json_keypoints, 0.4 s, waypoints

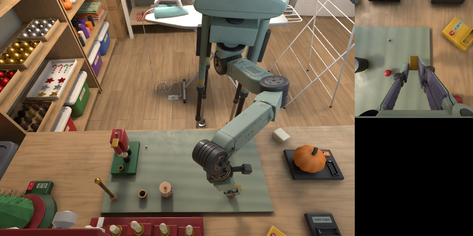R 820 73 957, -8 38 -92, 97 23 1, 22. Camera 1089 -25 1651, -59 -18 -78, -23 97 -4
{"arm": {"points": [829.5, 28.1, 1067.7, 799.1, 68.7, 956.9, 840.1, 78.3, 957.2]}}

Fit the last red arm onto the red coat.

{"arm": {"points": [829.6, 28.3, 1067.9, 805.3, 70.2, 957.1, 834.0, 76.9, 957.3]}}
